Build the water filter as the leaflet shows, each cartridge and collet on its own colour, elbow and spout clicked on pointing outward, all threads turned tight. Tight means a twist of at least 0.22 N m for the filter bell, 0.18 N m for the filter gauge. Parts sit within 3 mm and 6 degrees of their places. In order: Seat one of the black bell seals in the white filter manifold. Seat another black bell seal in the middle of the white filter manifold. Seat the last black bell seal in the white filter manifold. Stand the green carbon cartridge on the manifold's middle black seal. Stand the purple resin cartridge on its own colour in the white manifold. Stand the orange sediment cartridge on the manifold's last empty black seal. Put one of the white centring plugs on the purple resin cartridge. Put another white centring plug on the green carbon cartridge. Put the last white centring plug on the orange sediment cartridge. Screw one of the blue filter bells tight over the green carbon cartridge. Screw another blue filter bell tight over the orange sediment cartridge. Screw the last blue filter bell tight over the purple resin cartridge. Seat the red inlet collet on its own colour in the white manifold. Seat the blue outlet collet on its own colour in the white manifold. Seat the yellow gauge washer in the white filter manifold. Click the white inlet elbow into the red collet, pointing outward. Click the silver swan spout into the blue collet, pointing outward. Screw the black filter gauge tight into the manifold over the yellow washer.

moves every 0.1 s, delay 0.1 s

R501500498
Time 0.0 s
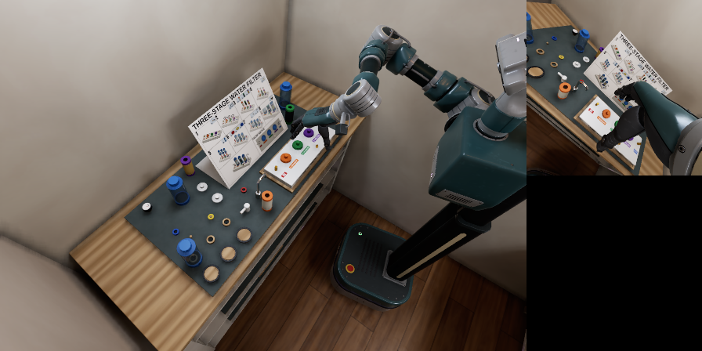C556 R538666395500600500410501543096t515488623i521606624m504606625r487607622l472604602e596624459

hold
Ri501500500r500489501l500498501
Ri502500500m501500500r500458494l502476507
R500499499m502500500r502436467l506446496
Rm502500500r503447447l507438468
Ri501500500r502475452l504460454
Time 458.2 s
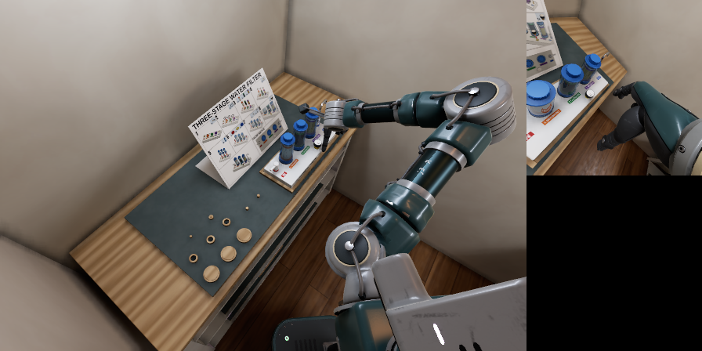C556 R559682414500600500542500591096t515490623i524602626m507605625r490540566l478539560e599588342

done
